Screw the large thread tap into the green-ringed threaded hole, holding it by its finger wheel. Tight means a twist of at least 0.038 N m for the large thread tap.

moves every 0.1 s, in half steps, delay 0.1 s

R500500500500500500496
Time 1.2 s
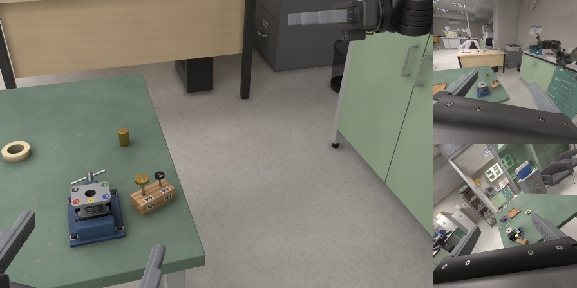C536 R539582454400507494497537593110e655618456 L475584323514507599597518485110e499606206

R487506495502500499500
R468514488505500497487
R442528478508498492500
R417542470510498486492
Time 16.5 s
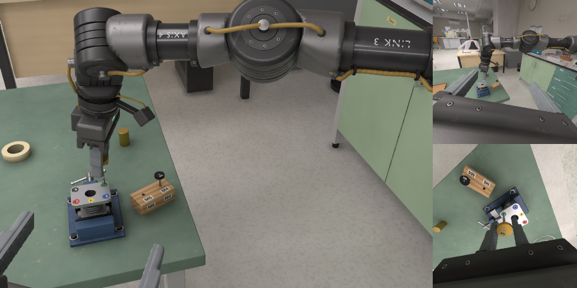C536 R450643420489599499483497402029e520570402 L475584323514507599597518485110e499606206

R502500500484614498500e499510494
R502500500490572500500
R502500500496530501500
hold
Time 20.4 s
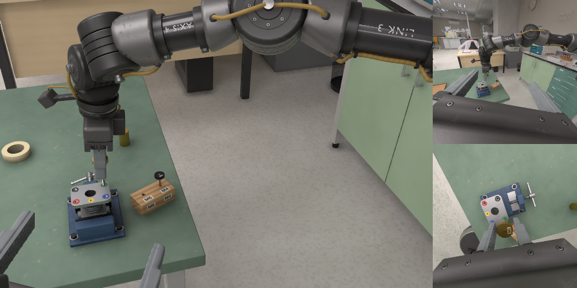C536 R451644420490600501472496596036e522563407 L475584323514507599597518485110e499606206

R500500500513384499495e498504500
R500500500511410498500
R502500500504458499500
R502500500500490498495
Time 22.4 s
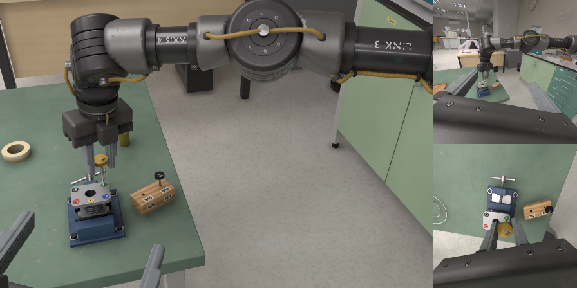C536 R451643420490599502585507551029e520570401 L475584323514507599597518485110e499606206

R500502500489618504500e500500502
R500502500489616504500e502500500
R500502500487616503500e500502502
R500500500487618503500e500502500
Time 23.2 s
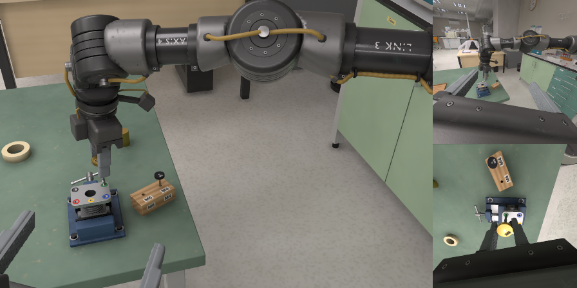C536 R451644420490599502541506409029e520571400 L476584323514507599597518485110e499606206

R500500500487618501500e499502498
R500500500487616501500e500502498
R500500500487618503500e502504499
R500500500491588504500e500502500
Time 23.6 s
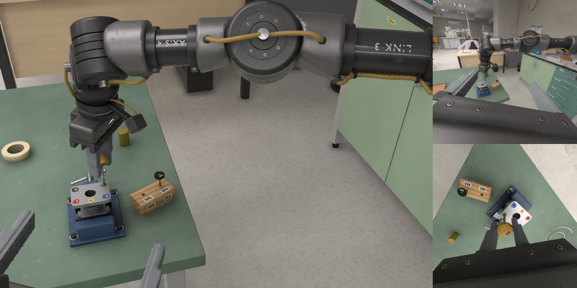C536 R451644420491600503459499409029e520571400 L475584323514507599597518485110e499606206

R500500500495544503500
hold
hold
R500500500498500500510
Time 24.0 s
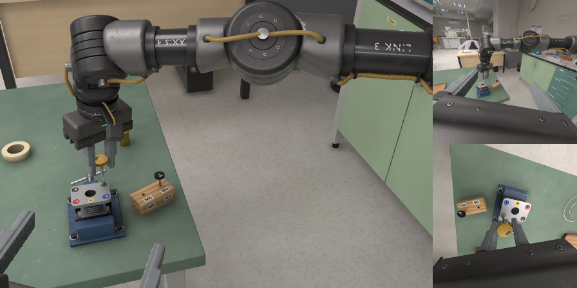C536 R451644420490599503427495432029e520571400 L475584323514507599597518485110e499606206

R500500500498500500507
hold
hold
R500500502502490500500
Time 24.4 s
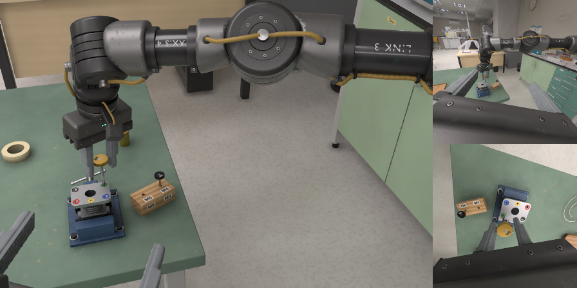C536 R451644420491600502426495432036e520571400 L475584323514507599597518485110e499606206

R500500500504448499500
R500500500509406498500
R500500500511386498500
R502500500511382498500
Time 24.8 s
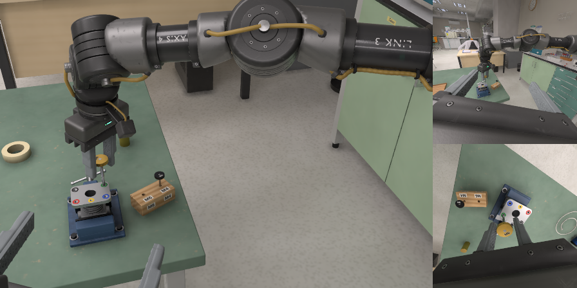C536 R450644420490600502454498411036e520568403 L475584323514507599597518485110e499606206

R500498500511380498500e507478514
R500498500513382497500e500494502
R500500500513382497500e496504499
R500500500511380496500e499502498
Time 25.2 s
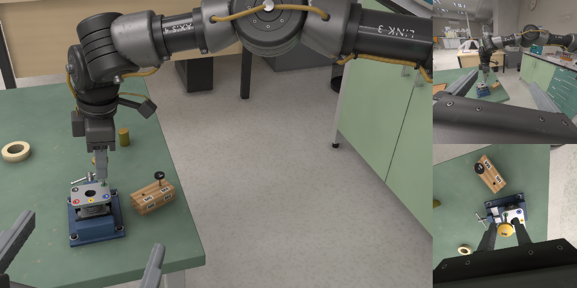C536 R451644420490599502536506407036e522563406 L476584323514507599597518485110e499606206

R502500500511382498500e501502502
R502502500511382498500e501500502
R501500502513382499500e501500504
R500500500513382497500e500496498
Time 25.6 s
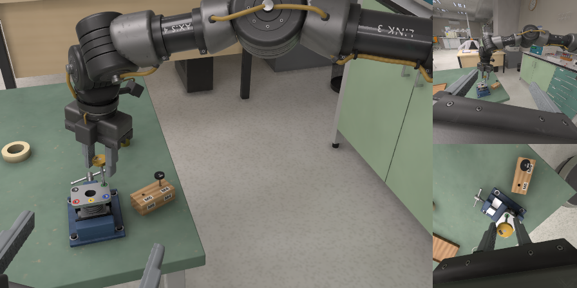C536 R451644420490599502594510467036e522564407 L475584323514507599597518485110e499606206

R499500498513382497500e499498498
R500500498511382496500e499502496
R500498500511382498500e500502502
R501500502511380498500e501500504
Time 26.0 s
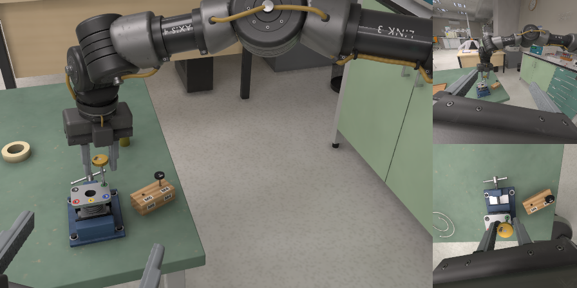C536 R450644420490600502587507549036e522563406 L475584323514507599597518485110e499606206

R501500502513382499500e501500504
R500500500513382497500e498498500
R500498498511382496500e501496496
R500498498511382496500e499500498
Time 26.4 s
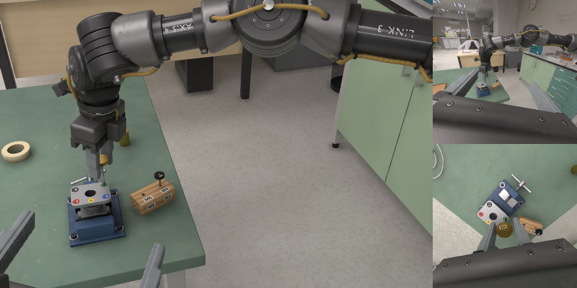C536 R451644420490599502520500598036e522563407 L475584323514507599597518485110e499606206

R500500502511382498500e500504500
R500500502511380498500e500504500
R500500502511380498500e500502502
R500500500511392498495e500500500
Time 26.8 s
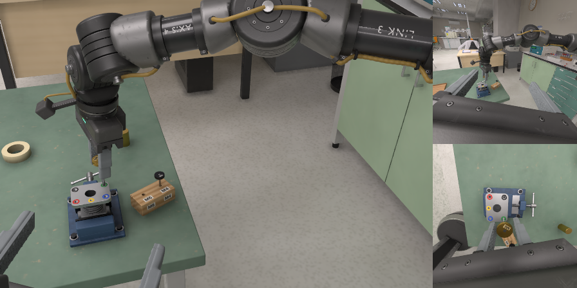C536 R451644420490600502440493579036e522563406 L475584323514507599597518485110e499606206

R500500500506434499500
R502500499502474499500
R502500500502496500495
hold
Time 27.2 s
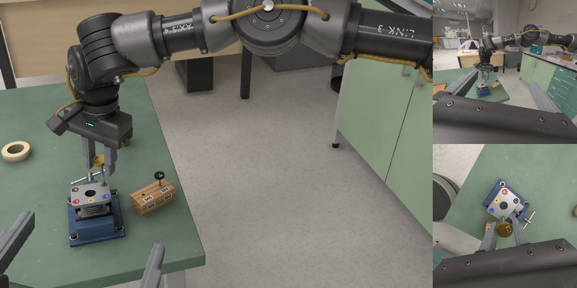C536 R451644420490600502408490539031e522563406 L475584323514507599597518485110e499606206

R500500500500502500500
R500500500498512500495
R500500500494552501500
R500500500491592502500e491536475
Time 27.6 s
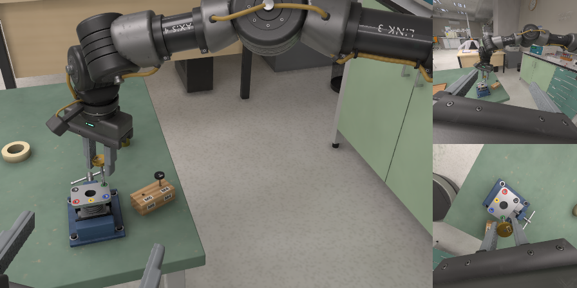C536 R451644420490599502410490542029e522563406 L475584323514507599597518485110e499606206

R500500500489612502500
R500500500487618503500e492536471
R500500500489618504500e499514487
R500500500489616502500e499502496
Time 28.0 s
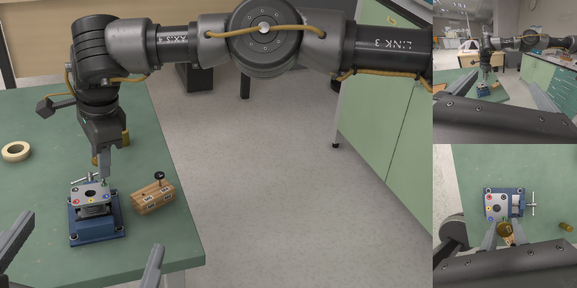C536 R451644420490599502461494592029e520570401 L475584323514507599597518485110e499606206

R500500500487618501500e500498500
R500500500487618503500e500500502
R500500500487618503500e501500502
R500500500487616503500e498502501
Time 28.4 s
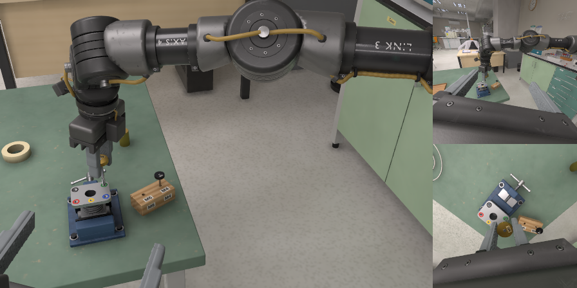C536 R451644420490600503543502590029e520570401 L475584323514507599597518485110e499606206

R500502500487616503500e501500504
R500502500486618505500e501502504
R500500500489616504500e500500500
R500500502489618504500e500500500
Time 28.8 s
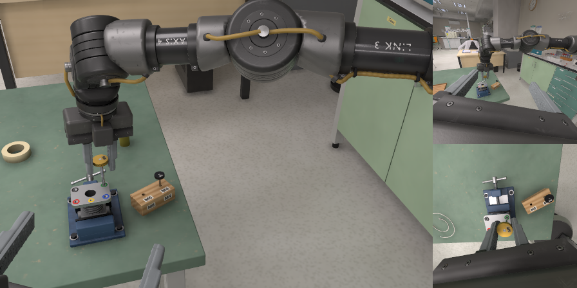C536 R451644420490600502595509529029e520571401 L475584323514507599597518485110e499606206

R500500502489618504500e500500502
R500500502487618503500e500502502
R500500500487616503500e500500502
R500500500489616504500e500500500
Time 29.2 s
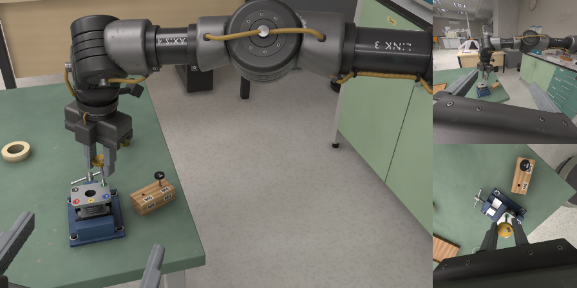C536 R451644420490599502584509447029e520571401 L475584323514507599597518485110e499606206

R500500500487618501500e500498502
R500500500487616501500e498500500
R500500500487618503500e501498502
R500500500487618503500e500500502
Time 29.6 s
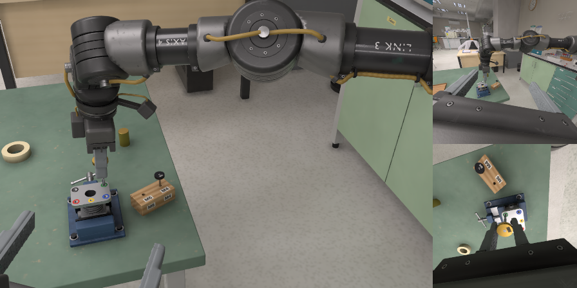C536 R451644420491600503517504402029e520571401 L475584323514507599597518485110e499606206

R502500500487618503500e500502500
R500500500489606504500e499506496
R500500500491566502500
R500500500496524501500
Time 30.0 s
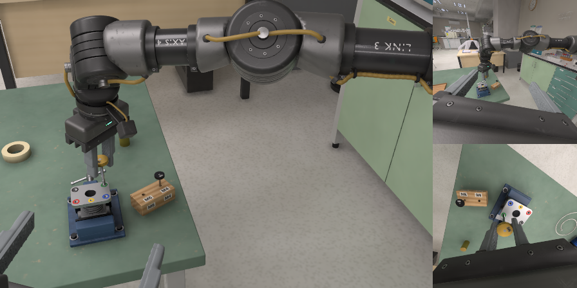C536 R451644420490599503439497421029e520571400 L475584323514507599597518485110e499606206

hold
hold
R500500500498500500510
R500500500498500500507
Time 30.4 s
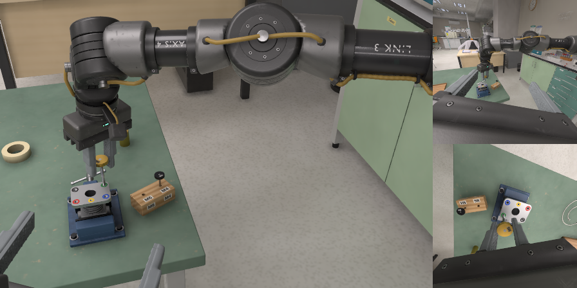C536 R451644420491600503431495428029e520571400 L475584323514507599597518485110e499606206

R500500500500500502500
hold
R500500502500490500500
R500500500504448499500
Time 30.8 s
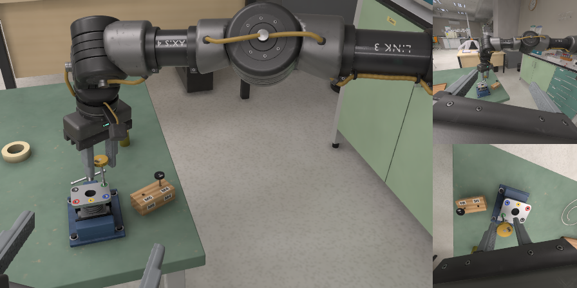C536 R451644420490599502431495428036e520571400 L475584323514507599597518485110e499606206

R500500500509408498500
R500500500511388498500
R502500500513384497500
R500498500511384498500e505480514
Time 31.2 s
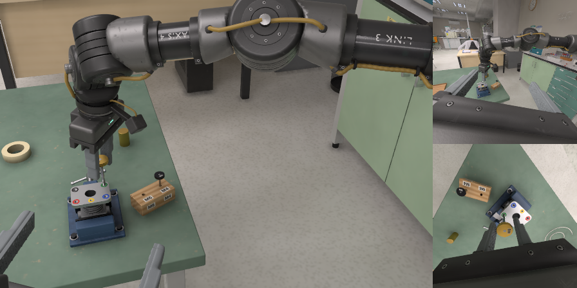C536 R450644420490600502479500402036e521567404 L475584323514507599597518485110e499606206

R502500500511384498500e504494507
R500500500511384498500e501498506
R500500500513382497500e500494502
R500500500513384497500e499498498
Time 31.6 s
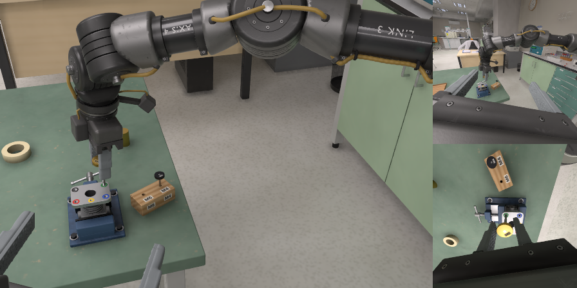C536 R451644420490599502558507419036e522564407 L475584323514507599597518485110e499606206

R500500498511384496500e497504497
R500500500511384498500e500504502
R500500502511382498500e499502504
R501500502511384498500e502502500
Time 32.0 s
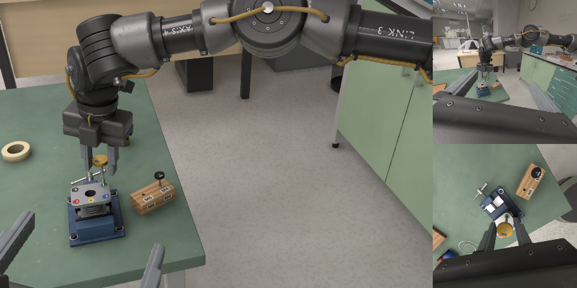C536 R450644420490599502599510490036e522564406 L475584323514507599597518485110e499606206

R502500500513382497500e498500500
R500500498513384499500e502498499
R500498498513382499500e501498502
R500500500511384496500e498498501
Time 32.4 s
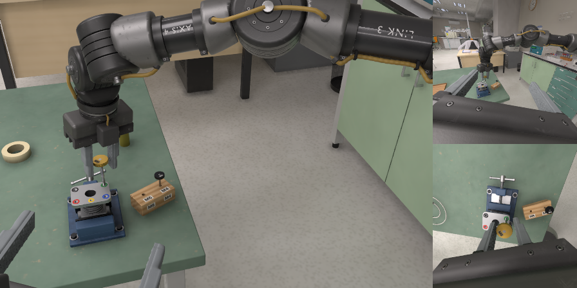C536 R451644420490599502573506568036e522564406 L475584323514507599597518485110e499606206

R500500502511384496500e500496498
R500498500511384498500e500502500
R500498500511384498500e500500502
R502500500513384497500e498500500
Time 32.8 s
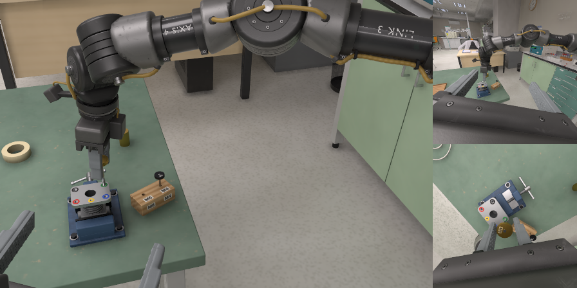C536 R450644420490599502498498600036e522563406 L475584323514507599597518485110e499606206

R500500500513382497500e499500496
R500500500511386498500e500504500
R500500500509396498495e500502502
R502500500507434497500
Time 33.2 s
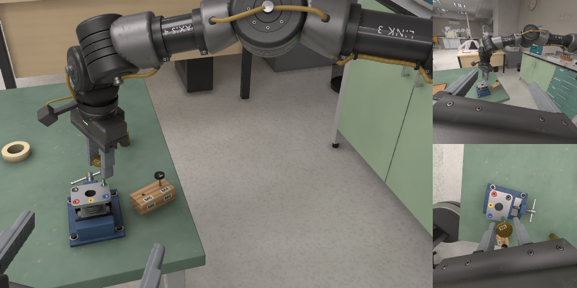C536 R450644420490599502425491565036e522563406 L475584323514507599597518485110e499606206

hold
R500500500500496500495
hold
hold
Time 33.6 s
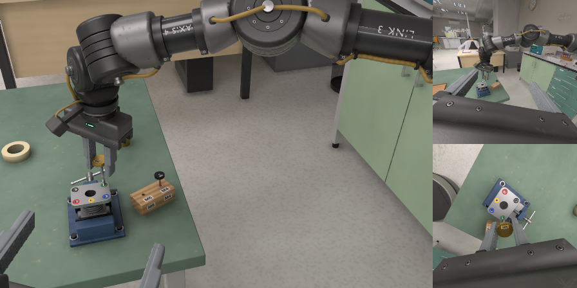C536 R451644420491600502409490540030e522563406 L475584323514507599597518485110e499606206

R500500500500512502495
R500500500496552501500
R500500500491592502500
R500500500489612504500e491544467
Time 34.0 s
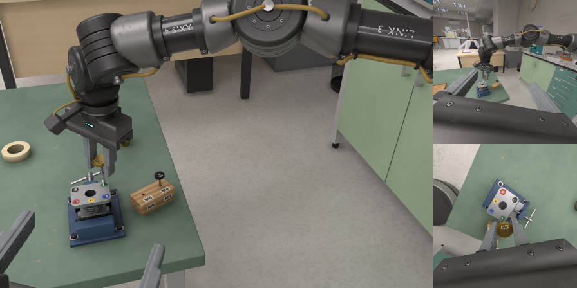C536 R451644420490600502416491553029e521564406 L475584323514507599597518485110e499606206

R500500500487618503500e494536472
R500500500487618503500e498520483
R500500500487616501500e499504496
R500500500487616501500e498500500
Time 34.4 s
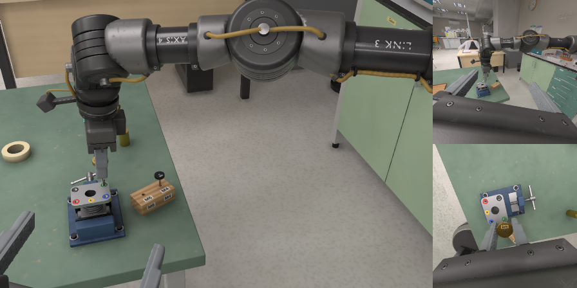C536 R451644420490599502483496598029e520571401 L475584323514507599597518485110e499606206

R500500500487616503500e497500503
R500500500489616504500e498502500
R500500500487616503500e500500502
R500502500487616503500e501500502
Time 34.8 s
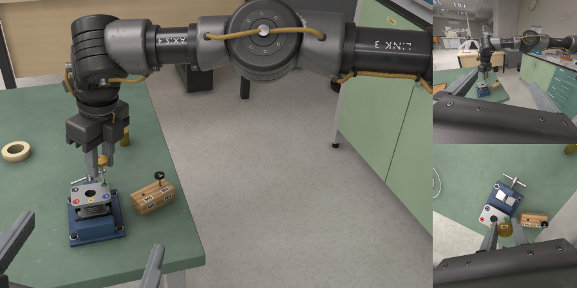C536 R451644420490599503561504579029e520571401 L475584323514507599597518485110e499606206

R500500500487616503500e500502500
R500500500487616503500e502502500
R500500500489616504500e498502500
R500500500489618504500e501498502
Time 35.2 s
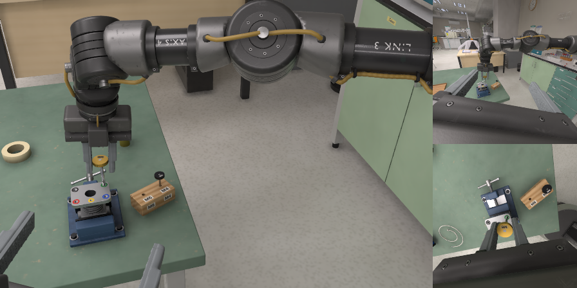C536 R451644420491600502599509508029e520571401 L475584323514507599597518485110e499606206

R500500500489618504500e498500501
R500500500487616503500e501500502
R500500500487616503500e500502500
R500500500487618503500e500500502
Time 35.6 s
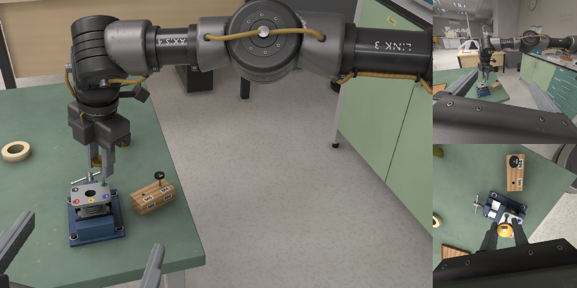C536 R451644420490599502572509431029e520571401 L475584323514507599597518485110e499606206

R500500500487618501500e500498502
R500500500487616501500e502500499
R500498500487616501500e500500498
R500498500487616503500e500504498
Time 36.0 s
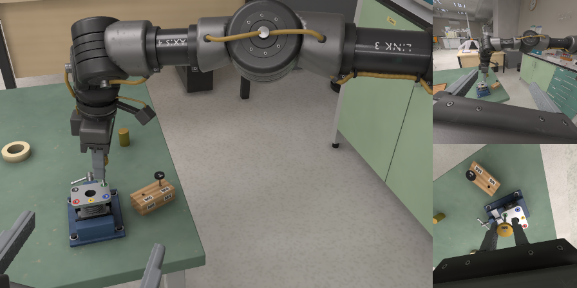C536 R451644420490600503496502400029e520571400 L475584323514507599597518485110e499606206

R500500500489606504500e501500502
R500500500493564503500
R500500500496524501500
hold
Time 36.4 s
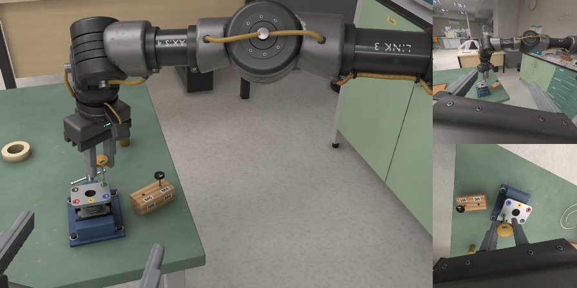C536 R451644420491600503433496426029e520571400 L475584323514507599597518485110e499606206

hold
R500500500500500502510
R500500500500500502507
hold
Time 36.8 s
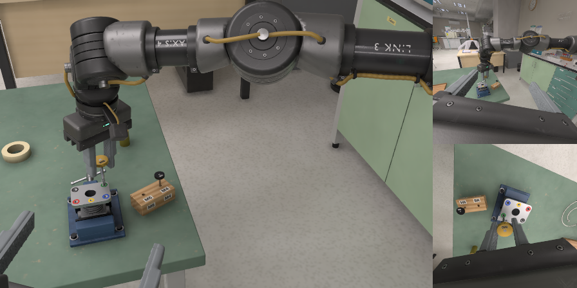C536 R451644420490600503432496427029e520571400 L475584323514507599597518485110e499606206

hold
R500500500500490500500
R500500500504448499500
R500500502509406498500
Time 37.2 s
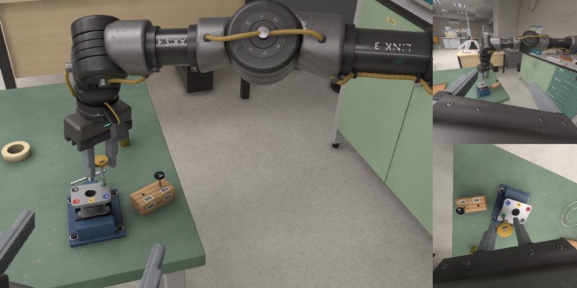C536 R451644420490599502434495425036e520571401 L475584323514507599597518485110e499606206

R500500502511386496500
R502500500511384496500
R500500498511382498500e505482514
R500500500511382498500e503492507
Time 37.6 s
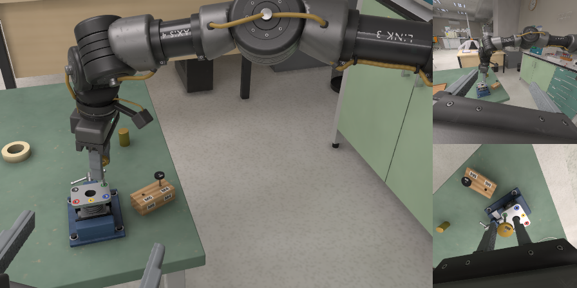C536 R451644420491600502502502400036e521565405 L475584323514507599597518485110e499606206

R500500500511384498500e501498502
R500498500513382499500e501498502
R500500500513382499500e500502502
R500500500513382497500e499500498
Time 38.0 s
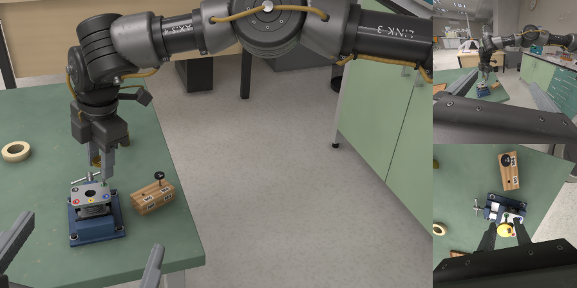C536 R451644420490599502576509436036e522564407 L475584323514507599597518485110e499606206

R500500500513382497500e499500498
R500500500511380496500e498500500
R502500500511382496500e500500500
R502500500511382498500e501500502
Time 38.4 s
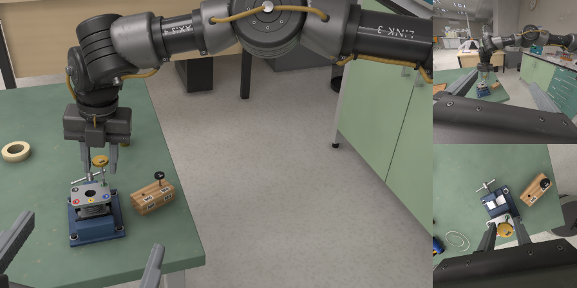C536 R450644420490600502598509516036e522564406 L475584323514507599597518485110e499606206

R500500500511380498500e501498502
R500500500513382499500e502502499
R500500500513382499500e500504498
R500498500511384496500e499500498
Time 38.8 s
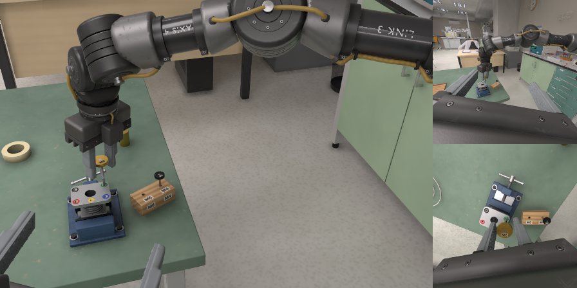C536 R451644420490599502552503585036e522564406 L475584323514507599597518485110e499606206

R500500500511382496500e500496498
R500500498511380498500e501498502
R502500500511384498500e499502504
R501500502513382499500e501500502
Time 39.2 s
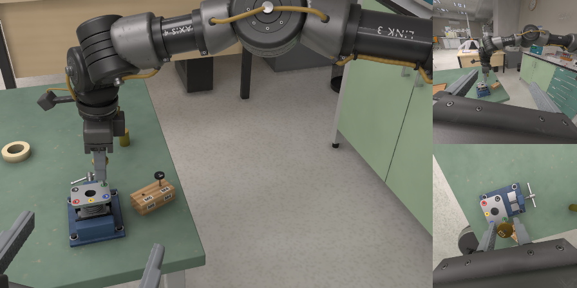C536 R450644420490600502470495595036e522563406 L475584323514507599597518485110e499606206

R500500500513382497500e499498498
R500498500511394498495e500500500
R500498498507434497500
R500500500502476499500
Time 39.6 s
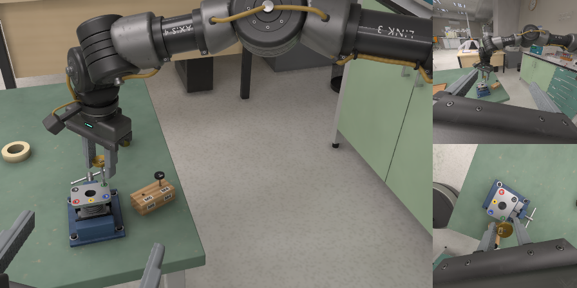C536 R451644420490599502410490543036e522563406 L475584323514507599597518485110e499606206

R500502500500496500495
R501500502500500500495
hold
R500500502498512500500
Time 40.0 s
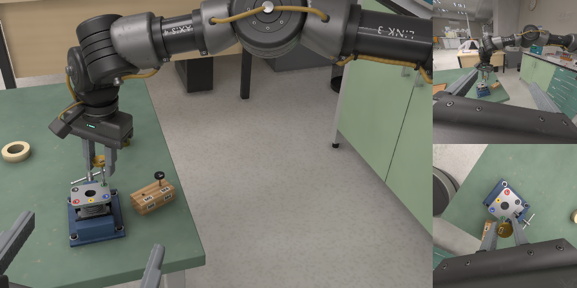C536 R451644420490600502406490532029e522564406 L475584323514507599597518485110e499606206

R500500502496552501495
R500500502491594502500
R500500502489616504500
R500500502489618504500
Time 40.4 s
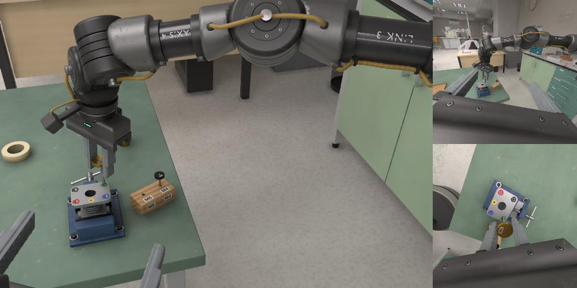C536 R450644420491600502422491562029e521567404 L475584323514507599597518485110e499606206

R502500500487620503500e496516489
R502500500487618503500e502502500
R502500500487620503500e499498504
R502500500487618501500e498500500
